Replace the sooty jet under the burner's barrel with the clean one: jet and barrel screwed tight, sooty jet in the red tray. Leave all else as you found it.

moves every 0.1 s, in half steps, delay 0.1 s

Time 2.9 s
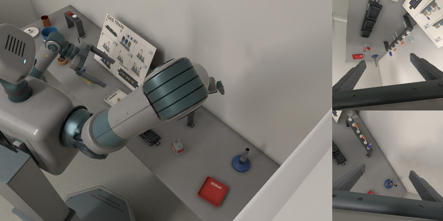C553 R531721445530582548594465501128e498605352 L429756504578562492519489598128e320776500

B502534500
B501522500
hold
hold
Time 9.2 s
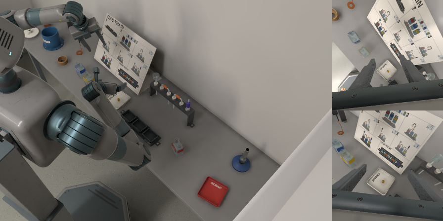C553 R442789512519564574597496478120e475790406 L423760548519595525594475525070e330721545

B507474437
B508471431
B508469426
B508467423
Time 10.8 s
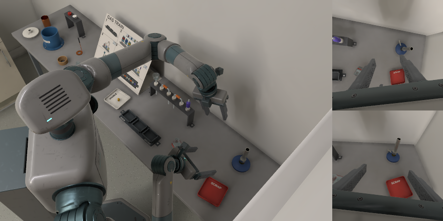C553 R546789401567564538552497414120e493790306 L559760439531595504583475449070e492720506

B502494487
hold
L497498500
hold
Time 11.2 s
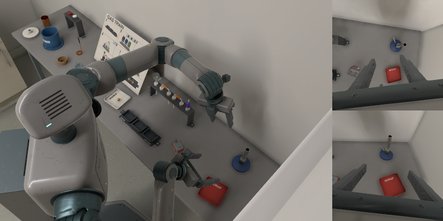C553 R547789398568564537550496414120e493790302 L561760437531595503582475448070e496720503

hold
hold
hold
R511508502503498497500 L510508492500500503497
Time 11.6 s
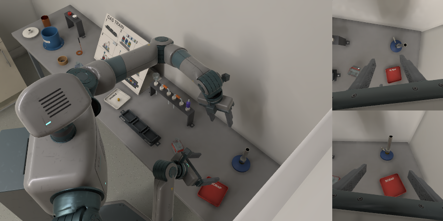C553 R547789399568564536550496414120e493790303 L561760437531595503582475448070e496721503

R526518513504496496500 L524522489499500507500
R548536525507496493500 L545542484499500513494
R567548534509494490500 L564558477498500517488
R581560539512492487500 L578570471498500520500
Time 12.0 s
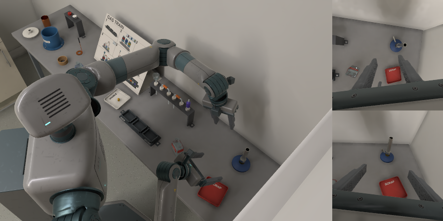C553 R554794403569561540552497414120e494790300 L567766435525597502583480448055e500722498

R591566543513490485500e511494485 L586576468498500523495
R594568545515490484500e511494494 L588580466500500524500
R596568547516490485500e512494505 L589580468498500523500
R588566546513490485500 L585578469500500521500
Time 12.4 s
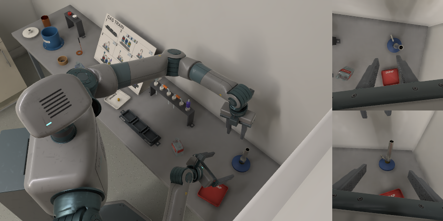C553 R569805410571552547556499417120e495789299 L581779430511599501585491449050e510725484

R581560542512490487500 L577570473499500518500
R565548532511492488500 L563556476501500514500
R548536525508494491500 L546540482499500510500
R528520514 L528522490
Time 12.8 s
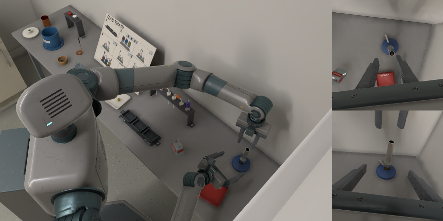C553 R582814416572544554560500420120e497788302 L593790426500600500586500449050e519726470

R512508508503498497500 L513508495
hold
hold
hold
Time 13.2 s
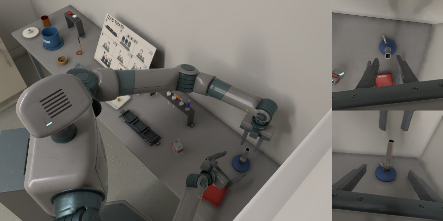C553 R583815417572543554560500420120e498788303 L594791426500600500586500449050e520726467

R510512507500500500497 L501518501500514500500
R521528516 L504540504500532500496
R537548531500500500495 L504570504500556500500
R547562540 L503594503500576500494
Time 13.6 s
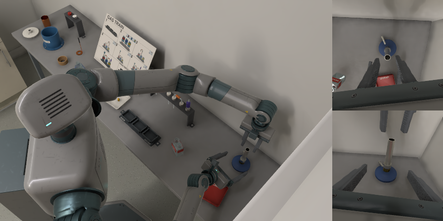C553 R586819419572543554560500420112e499787307 L595796426500600500578500437046e520727466

R550566543 L500612500500590500500
R547564538 L497618500501594499500
R537552528 L497608500501586499500
R525538520 L497588500501572499500
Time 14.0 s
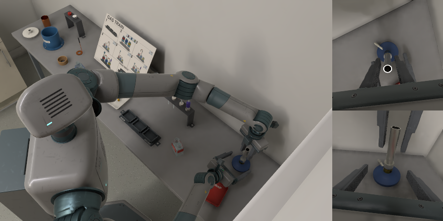C553 R595830426572542554560500420112e500785318 L596817427500600500533500406040e519733462

R513522512 L497564497500554500500
L497542500501538499500
L497522497
R499500499500500500460 L497510497501510499460
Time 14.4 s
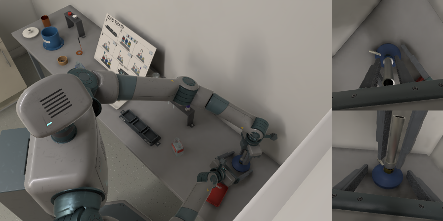C553 R596832428572543554560500420112e501785322 L596824427500600500514500401040e519736459

R499498499500500500460
R499498499500500500460
R497498500500500500490
R497498500500500500490 L497500500500500500500
R497498500500500500490
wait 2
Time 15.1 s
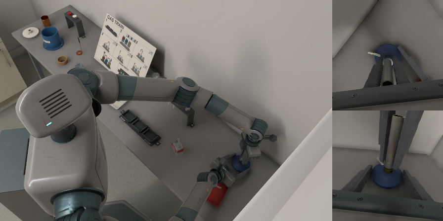C553 R596832428572543554560500420089e501785322 L596824427500600501512501401028e519737459

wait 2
L497500500500454500500
L497500500500406500500e497516486
R499500499 L499500499500368500500
L497500497500352500500
L497500497499346499500
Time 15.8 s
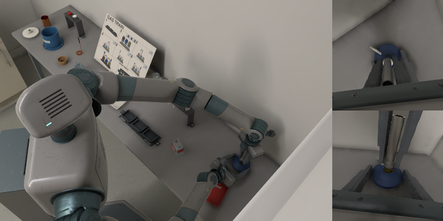C553 R596832428572543554560500420089e501785322 L595824427500600501565501424028e518739458

L498500496499344499500
L498500496500342497500
L498500496501340499500
L501500496500340497500e495522482
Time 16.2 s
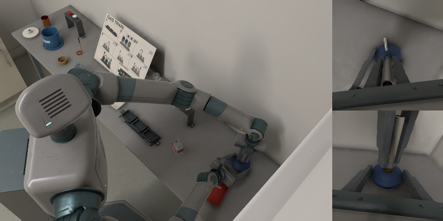C553 R596832428572543554560500420089e501785322 L595824427500600501599501489028e517741458

L501500496500340497500
L501500496500340497500
L504500496500340497500
R496500499 L504500496500340497500e495522476
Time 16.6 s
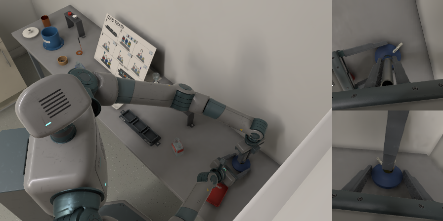C553 R596832427573542554560500420089e501785322 L595824427499600500572500570028e516744456

L503500497500338497500
L504500498501338496500
L503500500503338497500
L503500500503340497500
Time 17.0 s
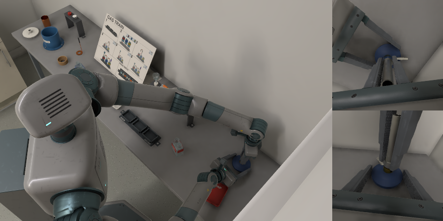C553 R597832427573542554560500420089e501785322 L595824426499600500480500598028e515748453

L504500501503340497500
L503500503501340499500e496520469
L503500503501340499500
L502500504501338499500
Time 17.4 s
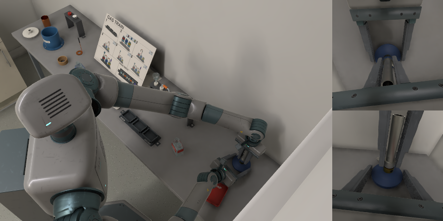C553 R597832427573542554560500420089e501785322 L595824426499600499418500557028e513752450

L500500503503338500500
L499500504501338499500
L499500504503342500500
L499500504503380500500
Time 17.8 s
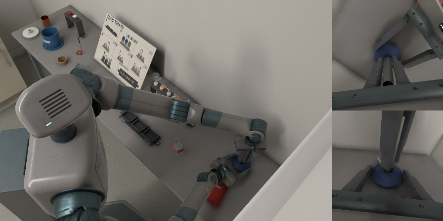C553 R597832428573542554560500420089e500785322 L595824426500600500404500472028e512755446

L497500503503428500500
hold
R496500499500500500500 L497500503500486500500
Le504500490
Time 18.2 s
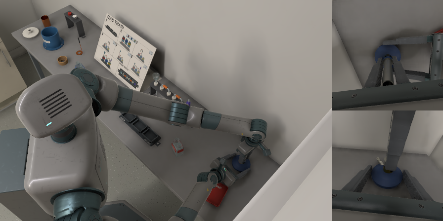C553 R596832428573542554560500420089e500785322 L596824426500600500424500435028e512756444

hold
hold
hold
hold
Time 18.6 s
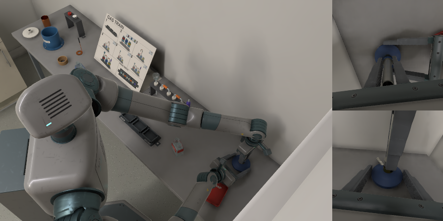C553 R596832428573542554560500420089e500785322 L596824426500600500424500434028e512756444

L497500503500500500510
L497500503500500500509
hold
hold
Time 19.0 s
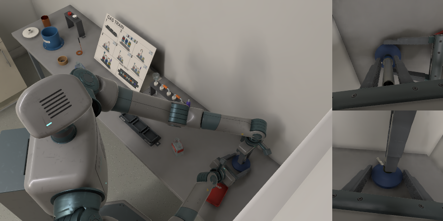C553 R596832428573542554560500420089e500785322 L596824427500600500424500435037e512756444

L497496497501518499500
L497496497501560499500
L499496499500604500500
L499496499500634500500
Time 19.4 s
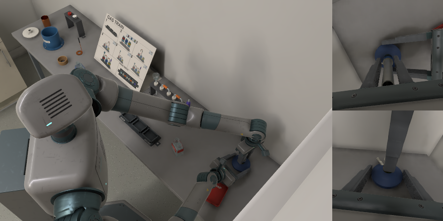C553 R596832428573542554560500420089e500785322 L595824427500600501410500456037e512755445

L497496500500646500500
L497496500500652500500
L497498500499652501500e512476514
L497498500499652501500
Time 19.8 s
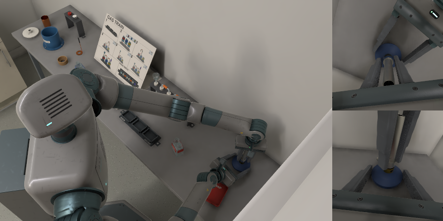C553 R596832428573542554560500420089e500785322 L596824427500600501407500537037e513752450

L497498500499652501500
L497498497500654500500
L499496499500652500500
L497496500500652500500
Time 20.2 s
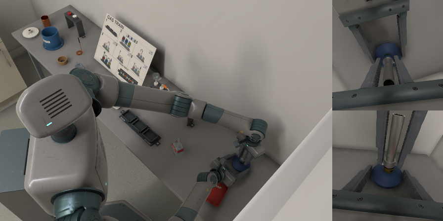C553 R596832428573542554560500420089e500785322 L596824427500600501466499594037e515748453

L497498500500652500500
L496496499499652501500e510482504
L499498499499652501500
L497498497499652501500
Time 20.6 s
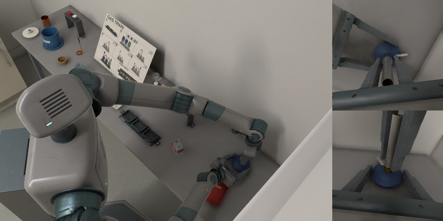C553 R596832428573542554560500420089e500785322 L596824427500600501557500582037e516745455

L499496499500654500500
L497496500500654500500
L496498499500654500500
L497498500499652501500
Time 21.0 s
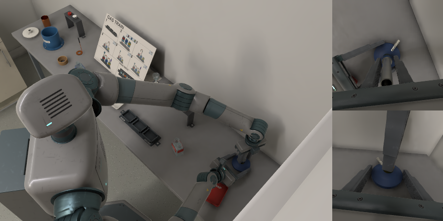C553 R596832428573542554560500420089e500785322 L596824427500600501598500521037e517742457

L499496499499652501500
L497498500500652500500e510488495
L499496499500652500500
L496498499500652500500
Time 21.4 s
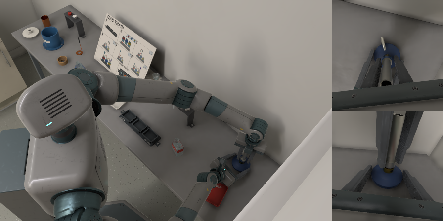C553 R596832428573542554560500420089e500785322 L596824427500600500580500440037e518739458

L496496499500644500500
L497498500500620500500
L499498499500588500463
L499498499500550500500
